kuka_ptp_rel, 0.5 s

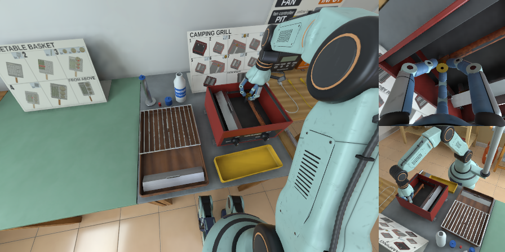R joints 8 25 80 2 65 -139, 532 -78 101, 0 0 -100, -64 77 1, 21, tips 0 -18 147, 17 10 147, -15 11 146. Torso joints 191. Base. Head 0 57. Camera 46 210 576, 54 0 -84, 0 -100 0

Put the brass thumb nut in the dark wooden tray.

PTP_REL {A1 -0.01, A2 -0.03, A3 0.05, A4 -0.01, A5 -0.02, A6 0.01}
GRIP(3.3)
SET_thumb({thumb_x 0.0, thumb_y 12.6, thumb_z -5.9})
SET_index({index_x -15.9, index_y -8.8, index_z -8.5})
SET_middle({middle_x 13.7, middle_y -7.8, middle_z -8.4})
